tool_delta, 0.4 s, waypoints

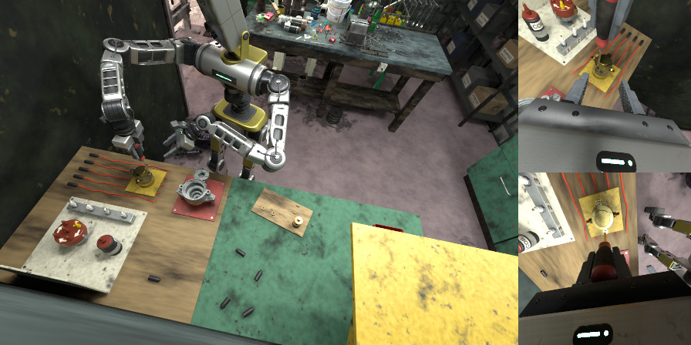R -393 754 563, 0 100 0, 19 0 98, 29. L -299 779 605, -77 61 -19, -24 0 97, 56. Base. Camera 996, 7 83 55, 100 -9 0

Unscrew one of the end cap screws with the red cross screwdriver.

R499501506500500468490 L500500500 B500500500
